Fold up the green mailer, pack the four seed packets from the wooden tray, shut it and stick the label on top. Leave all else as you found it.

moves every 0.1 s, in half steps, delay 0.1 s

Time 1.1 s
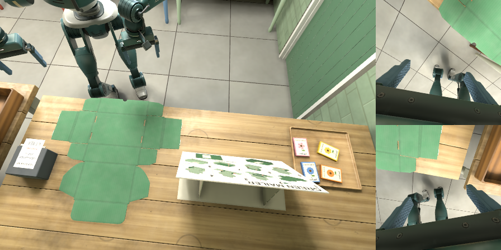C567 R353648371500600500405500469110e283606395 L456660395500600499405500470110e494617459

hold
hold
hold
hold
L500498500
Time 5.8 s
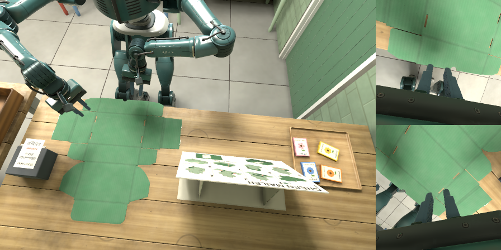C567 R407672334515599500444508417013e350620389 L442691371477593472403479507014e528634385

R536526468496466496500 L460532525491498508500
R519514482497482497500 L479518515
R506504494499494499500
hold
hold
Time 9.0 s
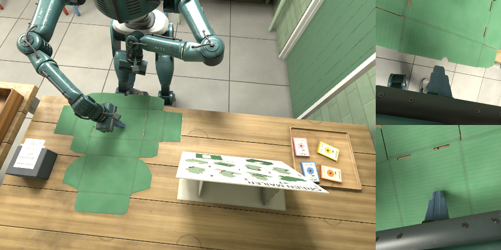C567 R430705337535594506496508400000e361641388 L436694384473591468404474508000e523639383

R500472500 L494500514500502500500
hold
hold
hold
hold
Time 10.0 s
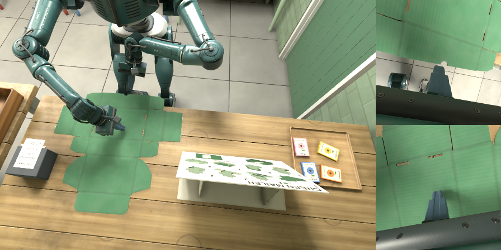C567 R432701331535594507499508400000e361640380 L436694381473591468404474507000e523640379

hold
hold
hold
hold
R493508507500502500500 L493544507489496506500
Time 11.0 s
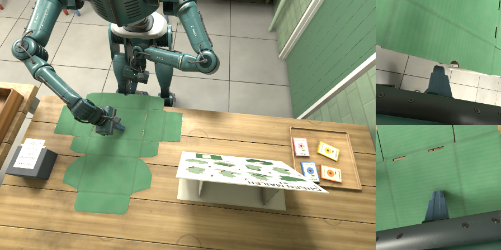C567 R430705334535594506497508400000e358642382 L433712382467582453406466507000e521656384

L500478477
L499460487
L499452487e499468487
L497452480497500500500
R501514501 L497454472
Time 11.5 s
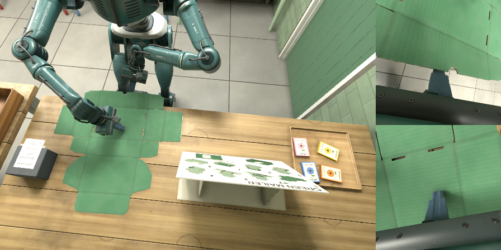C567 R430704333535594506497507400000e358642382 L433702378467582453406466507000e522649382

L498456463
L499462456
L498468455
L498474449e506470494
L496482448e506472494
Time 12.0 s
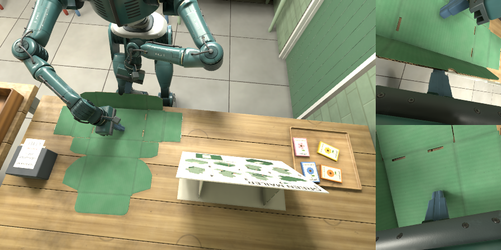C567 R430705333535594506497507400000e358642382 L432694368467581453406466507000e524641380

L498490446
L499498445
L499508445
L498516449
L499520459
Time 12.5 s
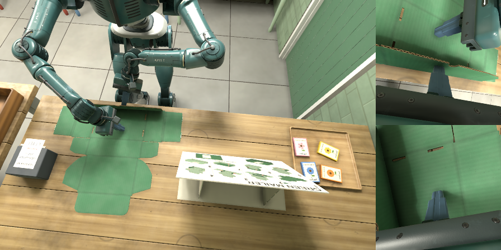C567 R430705333535594506497507400000e358642382 L431694355467581452406466507000e524640380

L499520470
L500512483
L500504492
hold
hold
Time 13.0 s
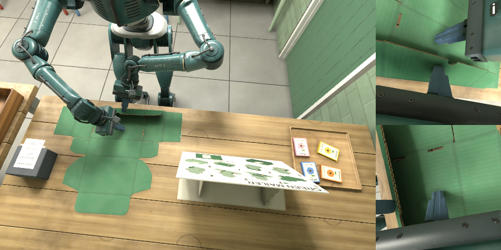C567 R430705333535594506497507400000e358642382 L431696352467581452406466507000e523641380

L511486534504502496500e508484500
L526474572510502493500e518476504
L553490580509502494500e542488523
R499506507501500501510 L576510563e572498545
R487476515496502504507 L590526535504502496500
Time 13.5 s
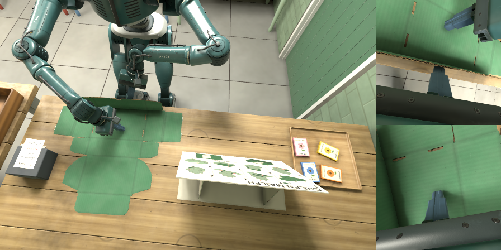C567 R430705334535594506497508400002e358642382 L442694367469585457405469507000e533638385

R471444525487504507510 L598532508509502494500
R460424536482504507500 L600534494510502493500
R456424549479504510514e423438522 L596534487510502493500
R450430557479504513500 L569526488507502496500
R448440565479504513507 L540514492503502497500
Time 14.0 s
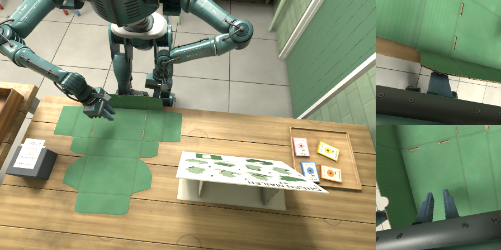C567 R420687345526596488493489401020e339628387 L466703365472589463404473507000e552635403

R451456573477502508500 L517506497503500497500
R457474579476500507504
R465496582476500507500
R474514576479498507500
R485534551484498504500
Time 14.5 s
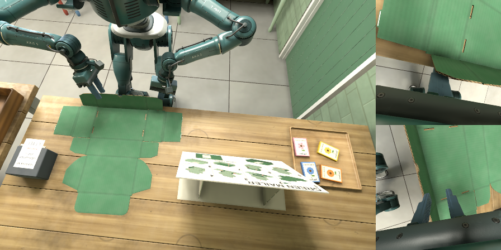C567 R409682366519592466494466406031e325624397 L469703365473590465404474507000e553634404

R497548520491500503500
R504558493
R507564479500498500500
R509566475e518532490
R510560476e520526489
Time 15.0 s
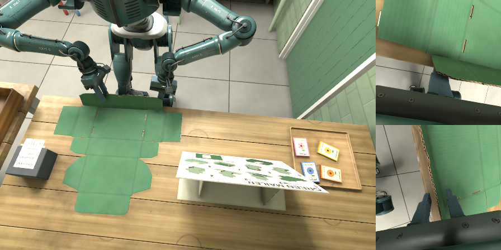C567 R410698365519591462495463407031e327633395 L469703365474590465404474507000e553634404

R507536485
R501512496
hold
R500500500500500500469
hold
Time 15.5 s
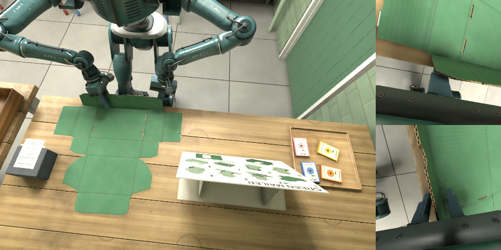C567 R411703363519591462495463407022e329635395 L469703365473590465404474507000e553634404

hold
hold
hold
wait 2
R499506501
R499510501500500500500 L501500496
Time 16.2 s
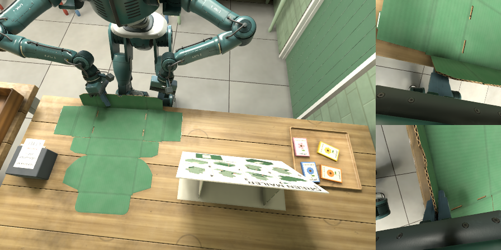C567 R411703363519591462494462408003e329635395 L469703365473590465404474507000e553634404

L500492475503500500500
L498482452506502500500e487480479
L489478443506502500500
L479478447507502499500
L468480456510502499500
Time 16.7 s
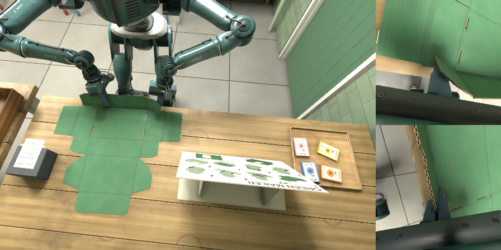C567 R411703363518590461494462408003e329635395 L466699354473591469404474507000e549631397

L455484463508502500500
L446490477508502500500
L439494489508502500500
L439500504508502500500e454498461
L443506519510502499500e455496466
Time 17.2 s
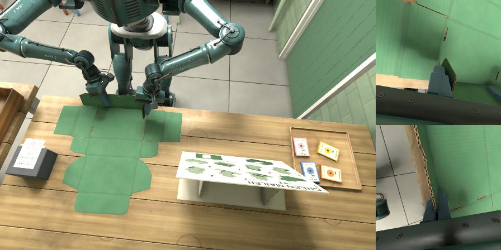C567 R411703363518590461494462408003e329635395 L453697349473594477404474507000e536630386

L454510528508502500500
L469512531507502501500
L480512528506502500500
L487510521
L494506511
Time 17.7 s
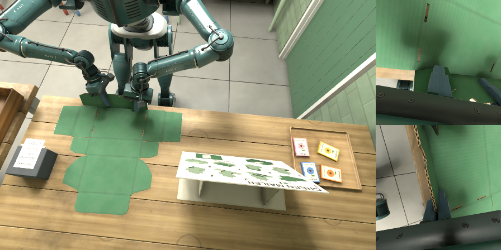C567 R411703363519590461494462408003e329635395 L443699357473595484404474507000e530631382

L504498501
L531474481
L558450460501500501510
L570444446504502499508
L564448437504502496521
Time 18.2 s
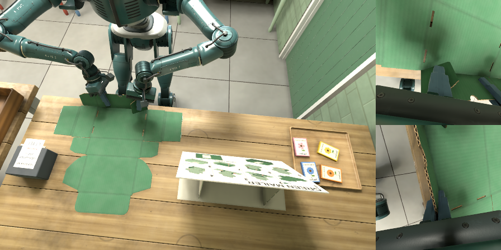C567 R411703363519590461494462408003e328635395 L454691350473595486404474507007e537627386

L556460426509502494500
L548476417511502494530
L536496411511502497500e469496474
L525516408510504502526e455504468
L518532404510504504500
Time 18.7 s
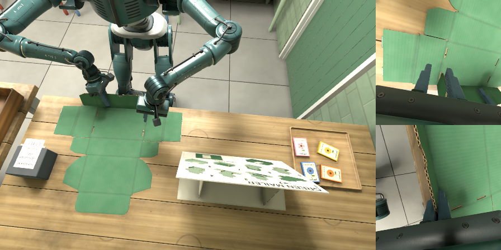C567 R411703363519590461494462408003e329635395 L465686327475597495403476507043e531625382

L514540405508502509517
L508536419506500509500
L506530438506500506500
L503518463503500503500
hold
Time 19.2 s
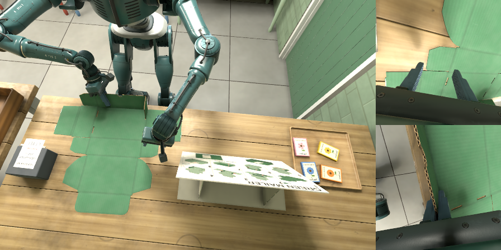C567 R411703363519590461494462408003e329635395 L467694308469595503405469507060e514633375

hold
hold
R500504500 L500510500500500506500
R499500501503500497500 L497518500500500514500
R499496501501500493500 L496522501500498517500
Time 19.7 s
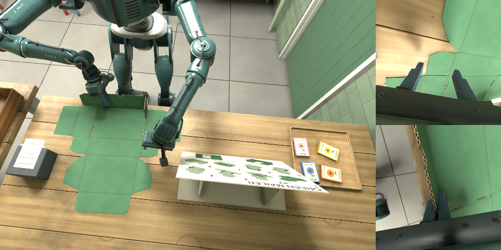C567 R411703363519590462494462408003e328635395 L467696308466594503406466507060e515635375

R497494500500500489500 L497520503501498516500
R499494499500500489500 L494518503501500516500
R500496500499500490500 L489514500500500511500
L479512501500500506500
L469504503500500503500
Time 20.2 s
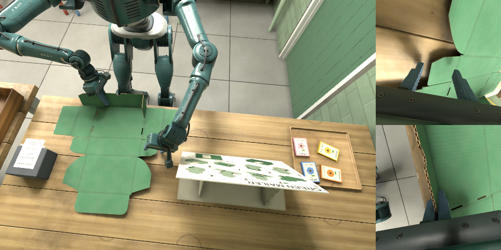C567 R410701363525589461492462408003e325636398 L465700308454589503411454506060e516640376

R503504500501500499500 L470494501
R503506500501500504500 L473484501
R503506500501500507500 L470478501500500494500
R504506499500498508500 L469480503499500490500e482476487
R504508499 L469482503499500484500
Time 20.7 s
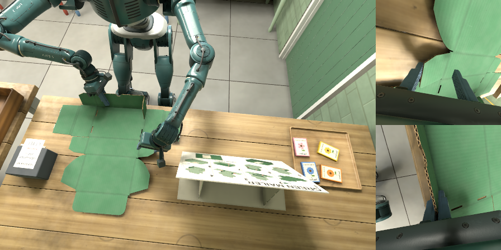C567 R410702363520590462492463408003e328636395 L457697309456590503410456506060e512637375

R504508499500496503500 L470484501499500479490
R501510501 L467480501500500472500
L465476501499500467500
L456482501499500479500
L448494501
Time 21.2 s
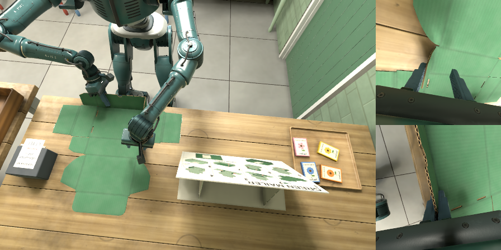C567 R411703363518590461493462408003e329636395 L447691310479598501402479506050e499630371

L445512501
L448526501
L456536501
L465542501
L476542501
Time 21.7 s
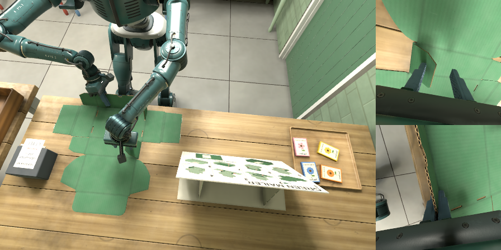C567 R411703363518590461493462408003e329636395 L435697310479598502402479506050e487634371

L486534500
L496520499
L504502499
R501506501 L531468500499500499500e545472495
R501502501501496501522 L561436502499500496500e575452494
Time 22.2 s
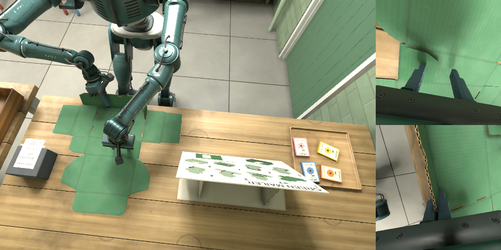C567 R411703363518590461493462408003e329636395 L433702311479598502402479506050e488634371

L569418508500500494500e578446499
R497494503501496501500 L561416513501502493500
R486456517e482466510 L542424529497510491500
R476420532501500499500e470448521 L525436543493520493497
R471416536504508499500e466452525 L514462557486534494500
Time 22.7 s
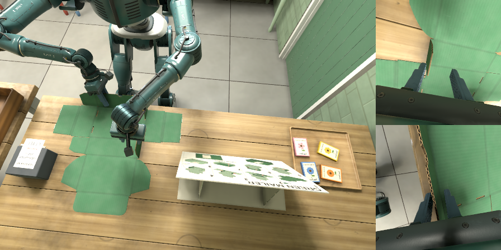C567 R409696366519591462495462407025e325630397 L448681315485599499402486512050e507620372

R469428534509518497495e470460524 L508486562482546496495
R467452527517534492500 L504496564479552496500
R466476522526552486490 L502496565477554497500
R463490519531564483500 L502494565479554498500
R464498518533570482496 L502494565480554497496
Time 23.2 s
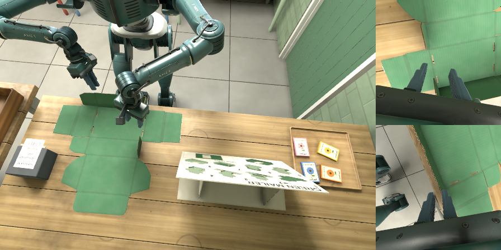C567 R400682374516594471463478410014e317625405 L450677332486598485417496556045e524617379

R464504515534572481500 L499498568480554494500
R467506512531570481500e474506534 L496502568479554493497
R472514508523568480500e474508537 L496508568479554493500
R475526503513564482496e476512538 L494512568479554490497
R476538496504562482500 L489516569479556487500
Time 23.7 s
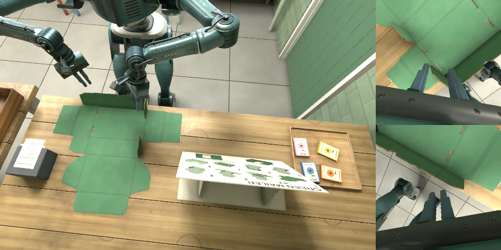C567 R391684377521597484413511452006e310627415 L450677351481594473457516589035e533616384

R479546490499560482495 L488520568478556486500
R483556483493556484500 L487526561479550487500
R488560476489550486500 L487532547485540490500
R490556473487536490500 L487542521490526493500e486512489
R496546476486520494500 L489552497496512496497
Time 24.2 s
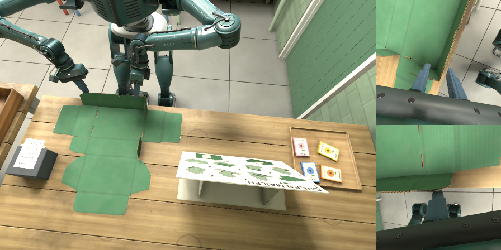C567 R386699373523592468403524500000e307636422 L447684367477591465503536593035e532619383

R500526486490508498500 L489556483
R501508496 L489558480
L489558477
L490554479500500500469
L493532487
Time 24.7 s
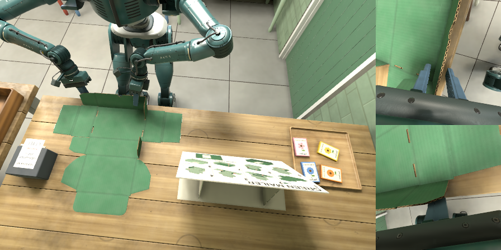C567 R386703370522590461403526505000e307638421 L443700362477591465506537593028e527628380

hold
hold
hold
hold
L500502500
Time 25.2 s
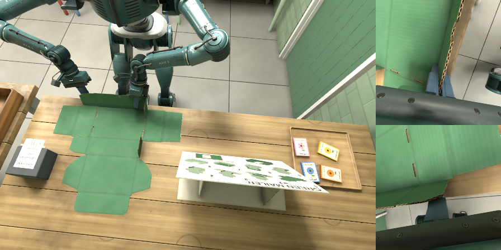C567 R386703370522590461403526504000e307638421 L443703361477591465506537593003e526629380

L500506500
L500510500
hold
R499502499 L500510500501500501500
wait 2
R497490475503500500500
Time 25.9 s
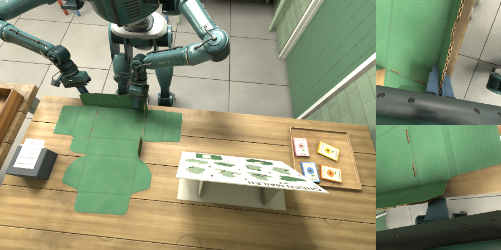C567 R386703370522590461403526504000e307638421 L443703361477590464506538592003e526629380

R496480450506500500500
R506478443507498499500
R516478445507498499500e524484456
R530480451508498500500
R541484459508498500500
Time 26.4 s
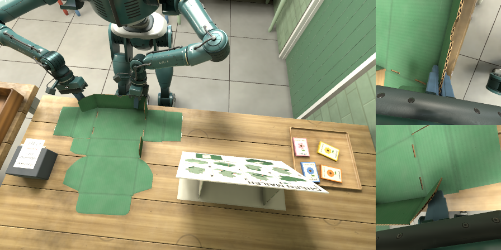C567 R388698358523592467404526505000e313635411 L443703361478590463505538592003e526629379

R553490471508498500500
R560494484510498499500
R561500499510498499500
R558506513508496500500
R548512523508496500500
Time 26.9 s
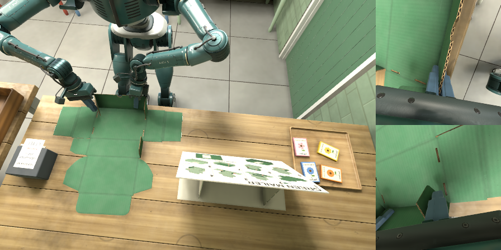C567 R403697354524594476403526505000e324636399 L443703361478590463505539592003e526629379

R535514527507498499500
R522512526504500499500
R515510521503500500500
R507506513
R496498501e496490501
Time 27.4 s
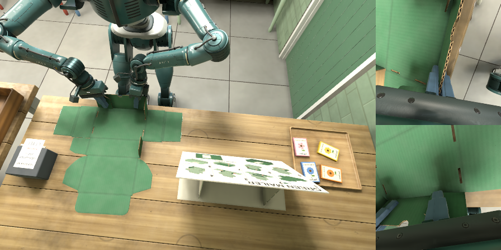C567 R410699359524595481403526505000e327638396 L443703361477590464506539592003e526629380

R466476486
R435450465501500499510
R426444453504500501508
R430450443506498503518
R436462431507498504500
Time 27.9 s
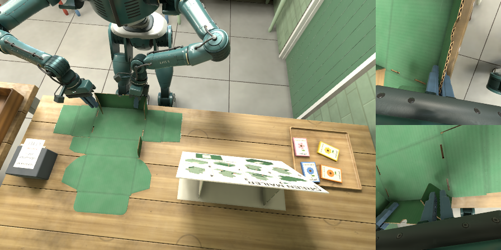C567 R397689352524596483403525505010e320631401 L443703361477590464506539592003e526629380

R443476422508498506528
R454498416507498501500
R464520412501500496540e526506478
R471538411496502493536
R478544415492502491532
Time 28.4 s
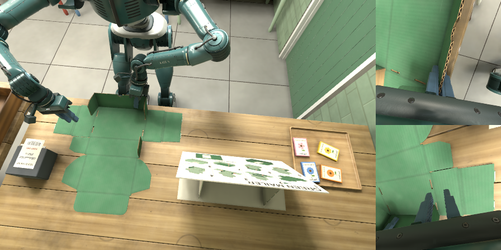C567 R383689328526596487404527505037e326632396 L443703361477590464506538592003e526629380

R487538435492502491500
R492524460
R496512482
R499504493497500500500
hold
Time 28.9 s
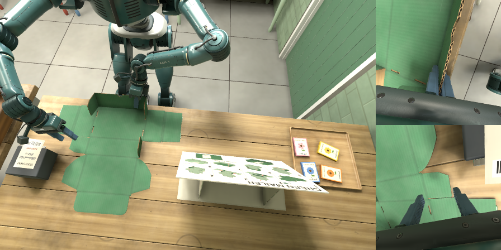C567 R380694318529594483405531505060e331636393 L443703361477590464506538592003e526629380

hold
R500510500500502492500 L501504499
R500520500500502486500 L501500499503500503500
R499522501500502483500 L501496499503500509500
R499518501499500484500 L501494499501498513500
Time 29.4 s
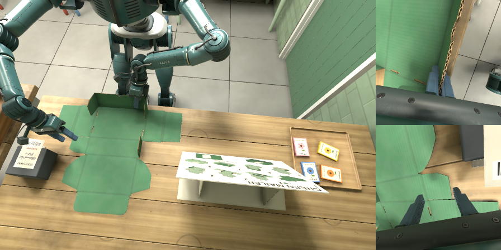C567 R380697318536592482407537505060e329639395 L443702361476590465506537593003e528629381

R501518501499500487500 L501496501500498511500
R508516500499502487500 L500496500500500508500
R521510499 L500498500
R530504499500500497500
R533492499 L500502500501500499500
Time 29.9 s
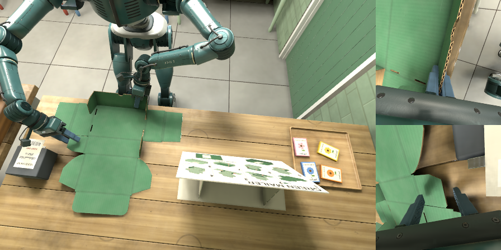C567 R384701318545587481412547505060e330643396 L443701361470589465503538593003e531630382

R527484499501500501500 L497504500500500494500
R527478499504498504500 L497504500500500492500
R530480499508496509500e527476476 L496506501500502492500
R530484499510496516500 L497508500500504494500
R530484499510496521490 L497510500500504497500e492494494
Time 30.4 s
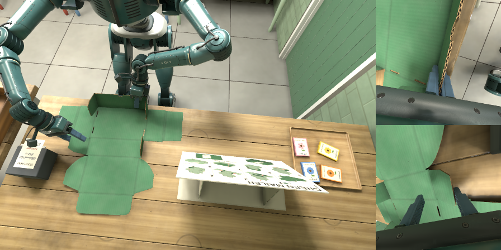C567 R391696317541590486409542506060e336638390 L443702361477591465504537593003e527629380

R533480499511496528500 L497510500
R534478498515496533500
R544484496513498521500
R554494495507498507500
R554512498504498501500
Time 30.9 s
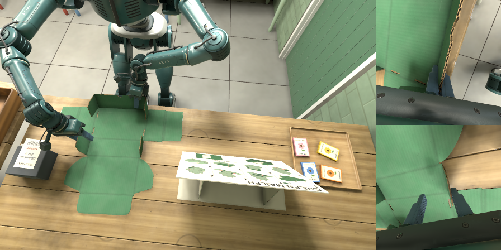C567 R401691317521598497402521506050e353632382 L443703361478591464505538592003e526628379

R552524496
R545536498
R537542498
R523542497
R513536499
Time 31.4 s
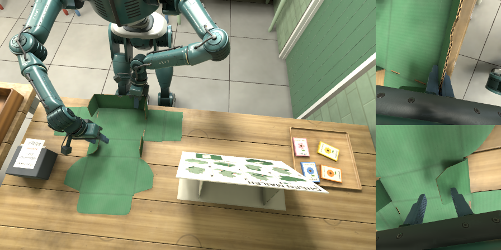C567 R414700316520598499402520506050e364637380 L443703361478591464505538592003e526628379

R504522499
R499504499 L500510500503502500500
R486476500 L499510499514502500500
R470452501e463466500 L499512496524502499500
R455450500e456468504 L499512496530504499500
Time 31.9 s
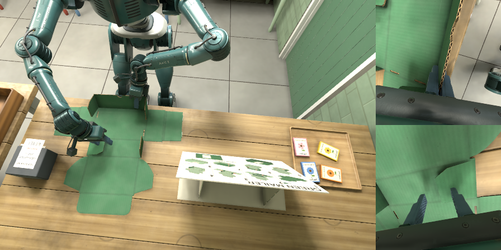C567 R412699316520598499402520506050e361635380 L443702360478593470505532595003e526627379

R448464498501500501487e460482508 L500512497530502499500
R448484492501500510500e482488504 L500512497530502499500
R453502484501500518475e510492496 L500512497528502497500
R456514476501500524500e533494493 L500510497523502497500
R462520476501500524489e544496491 L500510497516502499500
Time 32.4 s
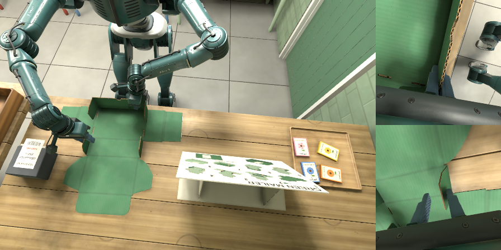C567 R399693314511599499401511506024e359632380 L443702359479598496507506600003e524626378

R476516484501500518500 L500510500510502499500
R489508491501500510500 L500510500
hold
hold
hold
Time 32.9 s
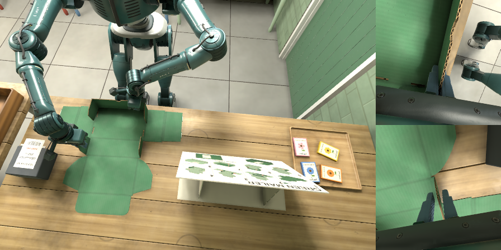C567 R394696311500600500400500506018e365632379 L443702359479598501507500600003e523626378

hold
hold
R499502499
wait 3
R500502500500500500495
hold
R499502499500500500496
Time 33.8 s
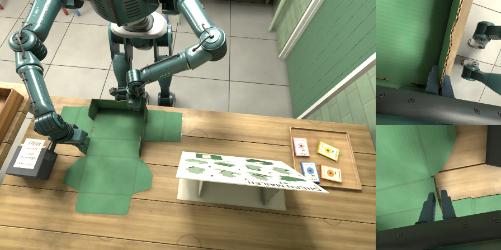C567 R394696311500600500400500506013e364632379 L443702359479598501507500600003e523626378

hold
R501500499500500500497
hold
R499500499500500500497
hold
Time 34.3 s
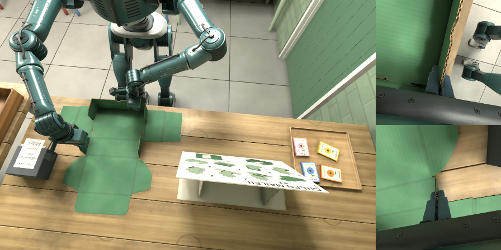C567 R395696311500600500400500506003e364632379 L442702359479598501507500600003e523626378

hold
R497500497499500501505
R497496506496500501500
R498486518489500503500
R501480533483500503500
